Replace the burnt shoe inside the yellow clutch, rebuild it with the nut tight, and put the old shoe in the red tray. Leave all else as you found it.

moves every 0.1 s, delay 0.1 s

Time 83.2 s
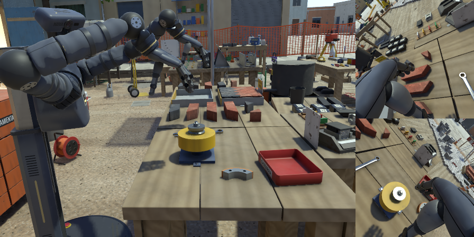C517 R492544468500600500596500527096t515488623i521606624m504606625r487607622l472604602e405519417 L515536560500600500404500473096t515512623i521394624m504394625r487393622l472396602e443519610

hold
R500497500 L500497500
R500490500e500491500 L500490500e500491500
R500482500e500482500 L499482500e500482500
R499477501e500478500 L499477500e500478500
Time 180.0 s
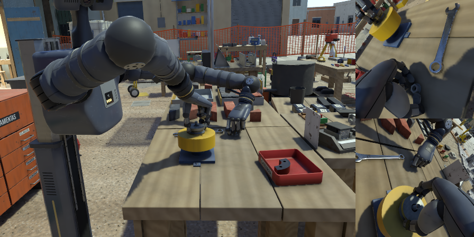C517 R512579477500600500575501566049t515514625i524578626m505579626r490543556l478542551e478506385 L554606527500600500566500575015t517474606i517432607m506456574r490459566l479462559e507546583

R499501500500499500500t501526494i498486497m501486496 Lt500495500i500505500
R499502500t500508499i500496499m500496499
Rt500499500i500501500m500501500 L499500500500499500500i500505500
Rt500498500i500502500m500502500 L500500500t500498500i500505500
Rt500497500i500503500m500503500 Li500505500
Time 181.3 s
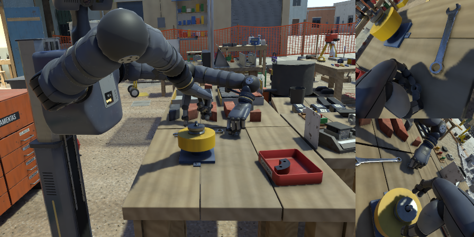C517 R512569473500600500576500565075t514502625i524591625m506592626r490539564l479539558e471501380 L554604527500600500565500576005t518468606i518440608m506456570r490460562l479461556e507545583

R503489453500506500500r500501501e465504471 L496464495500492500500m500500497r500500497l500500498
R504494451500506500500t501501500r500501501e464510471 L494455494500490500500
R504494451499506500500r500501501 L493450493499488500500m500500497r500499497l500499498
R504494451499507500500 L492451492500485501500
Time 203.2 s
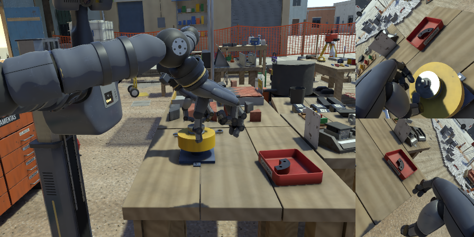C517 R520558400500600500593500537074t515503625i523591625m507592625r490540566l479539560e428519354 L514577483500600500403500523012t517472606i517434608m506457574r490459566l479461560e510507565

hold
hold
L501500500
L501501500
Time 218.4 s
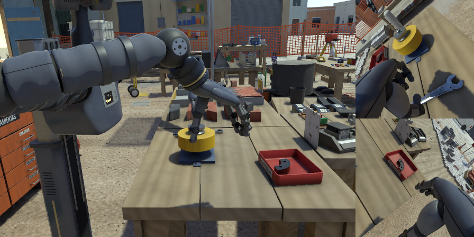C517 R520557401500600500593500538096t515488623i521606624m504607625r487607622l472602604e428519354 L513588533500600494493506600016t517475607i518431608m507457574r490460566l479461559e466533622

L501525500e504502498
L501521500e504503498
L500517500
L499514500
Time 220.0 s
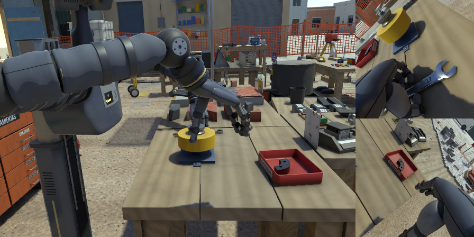C517 R520558401500600500593500538096t515491623i521602625m504604625r487605622l472601604e428519354 L513606533500600494493506600014t517474607i517433608m507457574r490460566l479461559e470537621

Rt500516501i500487500m500488500r500489500l500489505 Li500505500
Rt500511500i500488500m500488500r500489500l500489503 Lt500498500i501505500
Rt500505500i500494500m500488500r500488500l500490501 Lt500498500i501505500
Rt500506500i500494500m500489500r500488500l500496500 Lt500498500i501505500
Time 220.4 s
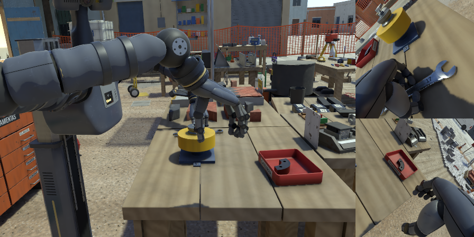C517 R520558401500600500593500538064t515508625i521586625m504590625r487591622l473586610e428519354 L513606533500600494493506600007t517470607i518439608m507457574r490460566l479461559e470537621

Ri500496500m500495500r500495500l500498499 Lt500497500i500505500
Rt500500499i500499500m500501500r500497500 Lt500499499i500502499
Rt500505500i500497500m500499500l500499500 Lt501496497i501504497m500500498r500500498l500500498
Rt500501500i500499500m500499500 Lt501493496i501507495m500500497r500500497l501500497
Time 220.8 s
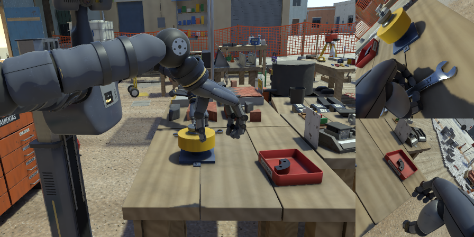C517 R520558401500600500593500538056t515512624i521582625m504583625r487582622l473582609e428519354 L513606533500600494493506600006t517469607i518441609m507457574r490460566l479461559e470537621

Rt500506500i500496500m500497500r500499500 Lm500500497r500500497
Rt500499500i499500500 Li502508495m500500497r500500497l501499497
Lm500500497r500500497
Ri500501500 Lm500500497r500500497l500500498
R501500504500497500500 L500497500m500500497r500500497l500500498
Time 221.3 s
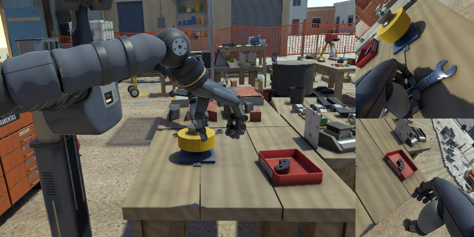C517 R520558401500600500593500538051t515514624i521580625m504581625r487581622l472583609e428519354 L513606533500600494493506600005t518468607i519440608m507457569r490460562l479460555e470537621

R504500513500492500500 L500491500
R507500522500486500500 L500482500m500500497r500499497l500499498
R509501529500481501500 L500473501
R510500533500479500500 L500464500500499500500
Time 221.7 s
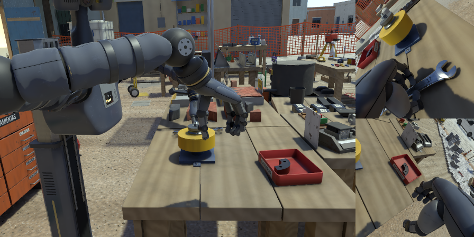C517 R521558406500600500587500548052t515513624i521580625m504580625r487581622l472583609e432518355 L513602533500600494493506600005t518468607i519440608m507457566r490460558l479460553e469536621

R510500535500478500500 L500457500m500499498r500499499l500499499
R510500534501478500500e530490511 L500453500
R510501534501478500500 L500452500
R511500534500478500500 L500457497500497500500m500499500r500499499
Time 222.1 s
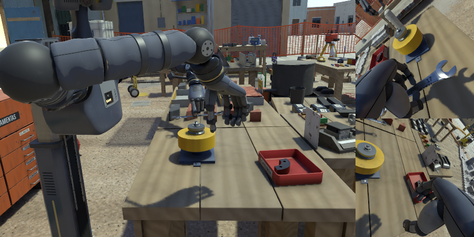C517 R526558421499600500567501575052t515513624i521580625m504580625r487581622l472583609e445513359 L513584533501600494492506600006t518469607i519440608m507456563r490459557l478459551e466533622

R510501535500478500500 L501465492500491500500e503489497
R510501535501478500500 L502475487500486501500
R510500534501478500500 L503486483500482501500
R511500534500478499500e534500523 L503494482500480500500
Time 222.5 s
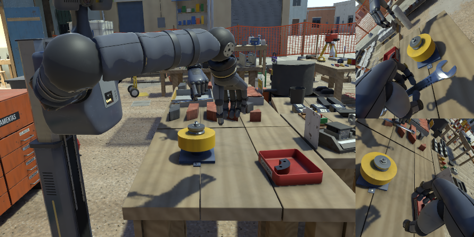C517 R530558439499600500534500594052t515513624i521580625m504580625r487581622l472583609e464513369 L514568529501600495476505597006t518469607i519440608m507455563r490458556l478458551e468528621

R511501534500478499500e534500526 L503497482500480500500
R511500534500478500500e534502529 L502498483500480500500
R510500534500478500500e534504532 L502499483500480500500
R510500534500478500500e532505534 L502499482499480500500
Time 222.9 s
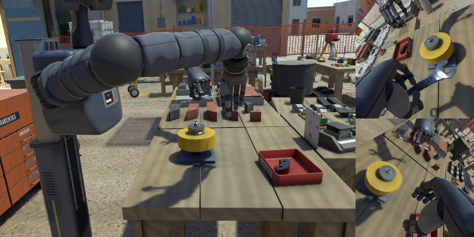C517 R534558452500600500504500600052t515513624i521580625m504580625r487581622l472583609e475513379 L516567522502600496452505587006t518469607i519440608m507455563r490458556l478458551e472526619

R511501534500478500500e531505538 L503499482499479500500
R511501534500478500500e529504542 L503499482500479500500
R510500534500478500500e527505545 L503500482500480500500
R511500534500478500500e523504549 L502501482500480500500
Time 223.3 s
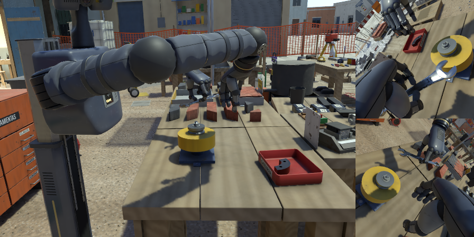C517 R539558467500600500470500596052t515513624i521580625m504580625r487581622l472583609e489515396 L517567514504600496427505568006t518469607i519440608m507455563r490458556l478458551e482522613

R511501534500478500500 L502503483500480500500
R510501534500479500500 L502506484500481500500
R510500534500479499500 L502511486500483500500
R509500529500482499500 L502514489500488500500
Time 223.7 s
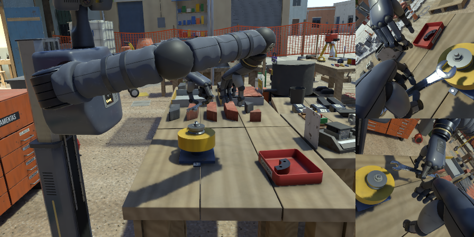C517 R543558484499600500437500578052t515513624i521580625m504580625r487581622l472583609e499518428 L519569506505600498409505541006t518468607i519440608m507455563r490458556l478458551e497518597

R507500522500486500500 L501516494500494500500e510502488
R504500514500491500500 L499513498
L499506500
hold
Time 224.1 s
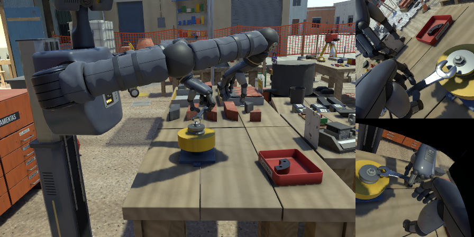C517 R546559493499600500424499565052t515513624i521580625m504580625r487581622l472583609e499520445 L519575504505600498406505533006t518469607i519440608m507455563r490458556l478458551e500519594

hold
hold
hold
R500499501 L500501499500500503500
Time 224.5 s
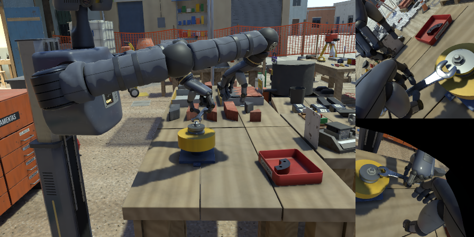C517 R546559493499600500424499565052t515513624i521580625m504580625r487581622l472583609e499520446 L519575504505600498406505534006t518469607i519440608m507455563r490458556l478458551e500520594

L501502496500501506500
L501502495
L500501495
L499500496
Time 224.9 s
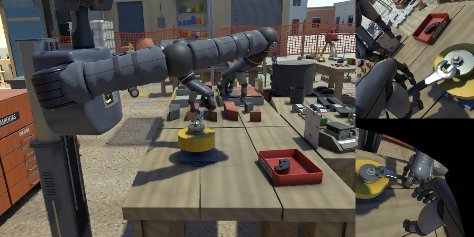C517 R546559493499600500424499565052t515513624i521580625m504580625r487581622l472583609e499520446 L519576502500600498406500535006t518469607i519440608m507455563r490458556l478458551e501520593

L499499496
L499499496
L499500497
L499500498
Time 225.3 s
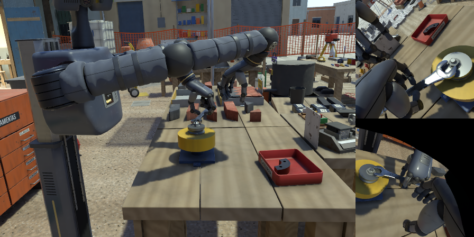C517 R546558493499600500424500565052t515513624i521580625m504580625r487581622l472583609e499520446 L519576501500600498406500534006t518468607i519440608m507455563r490458556l478458551e502520591

hold
L500499500
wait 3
L499499499
hold
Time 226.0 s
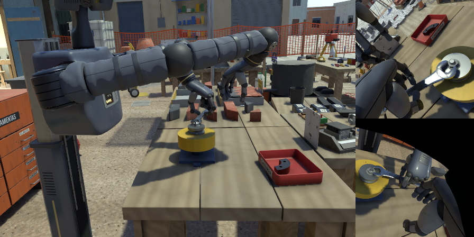C517 R546558493499600500424499565052t515513624i521580625m504580625r487581622l472583609e499520446 L519576500500600498406500534006t518468607i519440608m507455563r490458556l478458551e502520591

hold
hold
R497501513500504500500 L499500496
R493502527500507500500 L499501492500500501500
R488504534500506499500e501497499 L499502491
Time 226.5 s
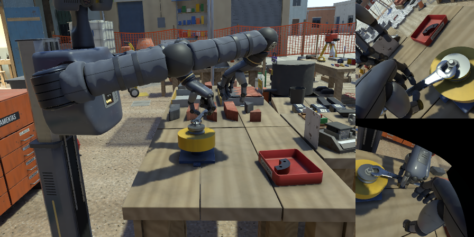C517 R545559497499600500427499568052t515513624i521580625m504580625r487581622l472583609e499520446 L519576499500600498406500535006t518469607i519440608m507455563r490458556l478458551e504520589

R483505536500501499500e499497503 L499502493
R476506533500492500500e498501510 L499501496
R472508528500485500500e499503514
R473511521500481500500e498504513
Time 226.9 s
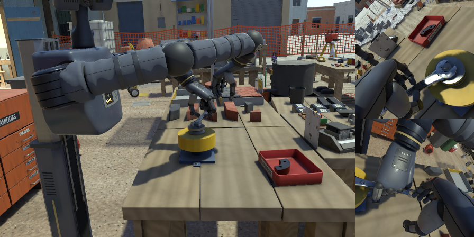C517 R538561510500600500425500566052t515513624i521580625m504580625r487581622l472583609e498520448 L519577496499600498406499534006t518468607i519440608m507455563r490458556l478458551e505520587

R475514515500481500500e498506511 Lt500493495i501508496r499499500
R483518509500487500500e500510507
R491522504500493500500e501511502
R496524500e502514496
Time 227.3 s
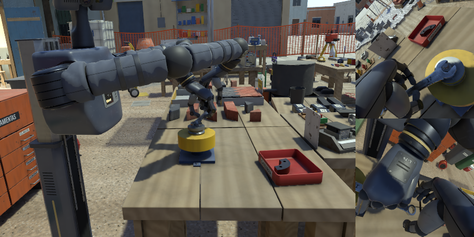C517 R527569517501600499411501545052t515513624i521580625m504580625r487581622l472583609e498523453 L519577497499600498406500534006t518468607i519440608m507455563r490457556l478458551e505520587

R498525498e503520494
R500523498e502517497
R500520499
R499512500
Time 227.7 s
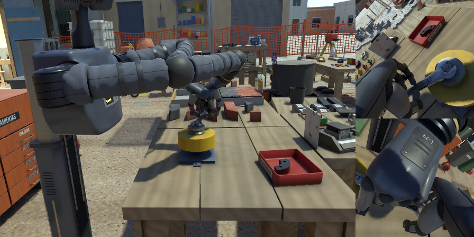C517 R526579517500600499410501544052t515513624i521580625m504580625r487581622l472583609e499530451 L519577496499600498406500534006t518468607i519440608m507455563r490457556l478458551e505520587

hold
hold
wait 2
Rt500504500i500496500m500496500r500496500l500496500
Rt500505500i500495500m500495500r500495500l500495500
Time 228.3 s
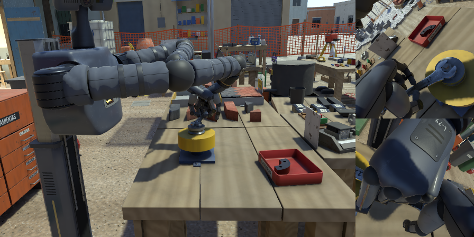C517 R526581517500600500410501544052t515513624i521580625m504580625r487581622l472582609e499531451 L519577496499600498406500534006t518468607i519440608m507455563r490457556l478458551e505520587

Rt500505500i500495500m500495500r500495500l500495500
Rt500504500i500495500m500495500r500495500l500495500
Rt500504500i500495500m500495500r500495500l500495500
Rt500504500i500495500m500495500r500494500l500495500
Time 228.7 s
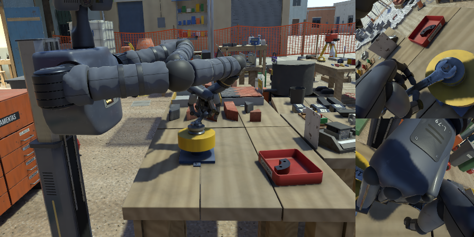C517 R526581517500600500410501544037t515520624i521572625m504572625r487573622l472574609e499531451 L519577496499600498406500534006t518468607i519440608m507455563r490457556l478458551e505520587

Rt500504500i500495500m500495500r500494500l500495500
Rt500504500i500495500m500495500r500494500l500495500
Rt500504500i500495500m500495500r500494500l500495500
Rt500504500i500495500m500495500r500494500l500495500
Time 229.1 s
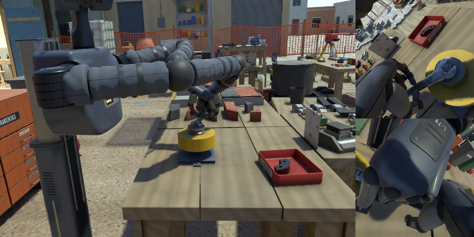C517 R526581517500600500410501544028t515524624i521567625m504567625r487566622l472569609e499531451 L519577496499600498406500534006t518468607i519440608m507455563r490457556l478458551e505520587

Rt500505500i500495500m500495500r500494500l500495500
Rt500505500i500495500m500495500r500494500l500495500
Rt499505500i500495500m500495500r500494500l500495500
Rt499505500i500495500m500495500r500494500l500495500
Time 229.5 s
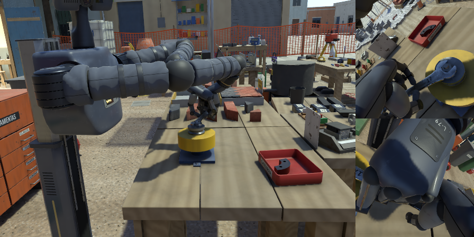C517 R526581517500600500410501544016t516530625i521560625m504560625r487558622l472562609e499531451 L519577496499600498406500534006t518468607i519440608m507455563r490457556l478458551e505520587

Rt500505500i500495500m500495500r500494500l501495500
Rt500505500i500494500m500495500r500495500l501495500
Rt500505500i500494500m500495500l500495500
Rt500505500m500495500l500496500
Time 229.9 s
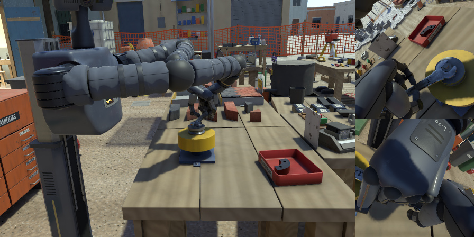C517 R526581517500600500410501544003t515536625i521554626m504554626r487551622l473556609e499531451 L519577496499600498406500534006t518468607i519440608m507455563r490457556l478458551e505520587

Rt500505500
Ri500497499m500499499r500498500l500498500
Rt501506498i500494498m500499499r500496500l500496500
Rt501511496i499492497m500498499
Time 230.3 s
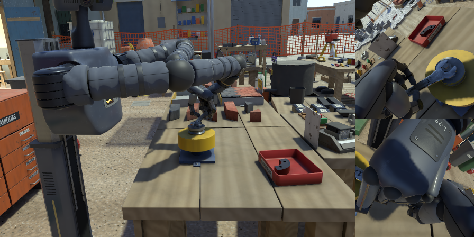C517 R526581517501600500410501544000t515539625i521552626m504550625r487550622l472552609e499531451 L519577496499600498406500534006t518468607i519440608m507455563r490457556l478458551e505520587

Rt501514494i499491496m500497498
Rm500498499r501497498 Lt500495498i501506497
Ri499490496m500498499 Lt500498499i500502499
R501500499t502510497i499492497 L500501499t500501500i500499500
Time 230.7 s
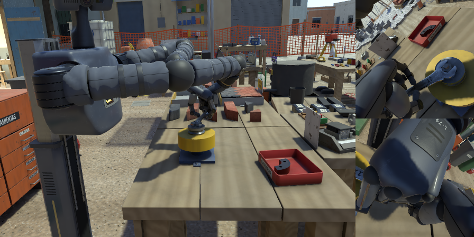C517 R526581517500600500410501544000t515542623i522550625m504549624r488547622l472549609e499531451 L519577497499600498406500534006t518468607i519440608m507455563r490457556l478458551e505520587

R502500499500501500500t501507498i499493498m500499500r500499500 L501502499500502498500t500502500i500497500
R504499498500503500500r500501500 L502502499500503497500t500504501i500496500
R507499496501506500500t501508497i498492497 L503501498500505497500t500505500i500495500
R511499494501508500500t502510496i498490496 L505501497500507498500t499509500i498490500m500501505r500502503l501502502
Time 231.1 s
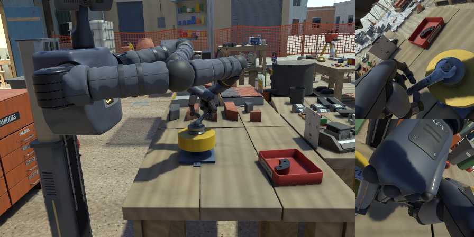C517 R527581516500600500412501547000t515541624i522551626m504549624r488547621l472549609e499531451 L519578496502600498407502538011t518471607i519437608m507455563r490457556l478458551e505520587

R515500491500511500500t502511496m500498499 L507502496500511498500t499506499m500501506r501503504l501503503
R519500489500513500500t502512496i499490496 L508502495500513498500m500500506r500502507l500502505
R519499487500514500500 L509501495499514499500i499499499m499500506
R519499486500515500500 L509500494499515500500m499501505r500500504l501500503e495499508
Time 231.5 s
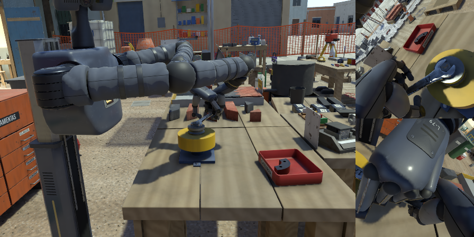C517 R535581512500600500423500564000t515542624i520551626m504548624r488548621l472549609e500532447 L523578494504600497417505555021t517478606i517428608m506456571r490460563l478461556e503522590

R518499485500513500500i500489496 L508499493500515500500l501500502
R517500484500512500500m501498499 L507499493500514500500r500500502
R516500483500511500500i499488495e500497487 L507500492500514500500l500500502
R515499481500511500500i498489496e501495485 L507500492499515500500
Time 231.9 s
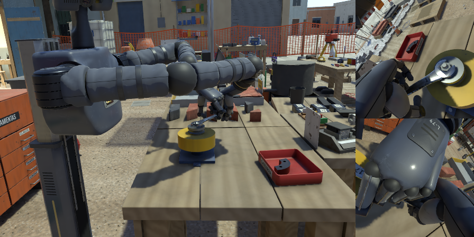C517 R543581506500600500436500577000t516542624i523551626m504548624r488548621l472549609e500532441 L527578491503600496431505572021t517478606i517428607m506457574r490460565l479461558e503522591

R514499480500511500500 L506500491499515500500m500500501
R513499479500511500500i498488495 L506501491500514500500
R512500478500511500500t501510496i497488495 L506501490500514500500
R511500476500511501500 L505500490500515500500
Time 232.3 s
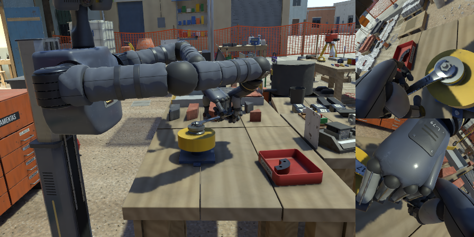C517 R548581498500600499451501587000t516543623i522552626m504548624r488548621l472549609e500531434 L529578488502600495449505586021t517478606i517428607m506457574r490460566l479461559e503522590

R510499476500513502500i498487495r500499499 L504499490500515500500
R509499476499514503500t502509497 L504500490500515499500
R507500475499514504500 L503500489500515499500
R506500474500515504500t501508497i499487495 L502500488500514500500
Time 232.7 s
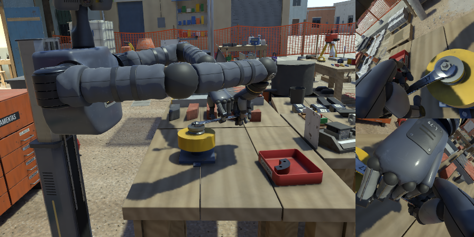C517 R552581491496600498467501594000t516543623i521553626m504548624r488547620l472549609e500531427 L531578484502600495467506594021t517478606i517428607m506457574r490460566l479461559e505523587

R504499473500515504500r500501501e495497475 L502500489500514500500e506505490
R503499472500514504500e494496475 L502500488500515500500e506504489
R501500472500514504500e494498474 L501500488500515500500
R500500472501514504500r500499500e491497472 L500500488500514500500
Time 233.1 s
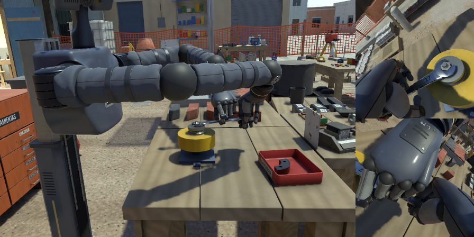C517 R553581480489599499492500600000t516544623i523553626m504548624r488548621l472549609e498530415 L532578479500600494492506599021t517478606i517428607m506457574r490460566l479461559e509526581

R499500475501512503500e490498474 L499500490501512500500
R498499479501509502500t501507498 L499500492501510500500
R498499486501505500500
Rt501506498r500499500
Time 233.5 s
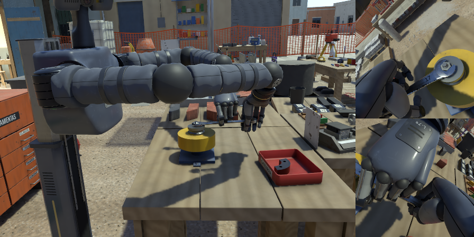C517 R553581474486599501506500600000t516544623i523554627m504548624r488547621l472549609e495529407 L532578476499600495506505600021t517478606i517428607m506457574r490460566l479461559e511529577

R498499494500500500500
Ri497485495 L499500498
hold
Rr500499500
